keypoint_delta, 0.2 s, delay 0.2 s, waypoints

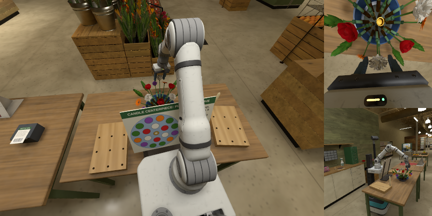R -19 598 703, -16 99 6, -91 -13 -39, 58. Base. Head -14 54. Camera 830, 0 81 59, 100 0 0

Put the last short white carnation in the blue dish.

R501530488496499501504500504
